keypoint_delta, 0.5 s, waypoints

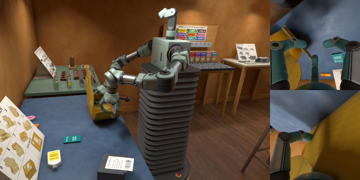R -300 627 1393, -62 75 -24, 36 0 -93, 6, tips 0 -14 132, 5 7 131, -6 7 130. L -116 530 1017, -6 99 16, 35 17 -92, 44, tips 0 30 133, 26 -15 132, -26 -15 133. Base. Camera 660, 2 35 94, 100 -5 0

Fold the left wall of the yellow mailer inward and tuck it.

R501507499497499506500499498t499519485i486480482m518486480 L506526481502500497499499505t500500500i500500500m500500500 B500500500
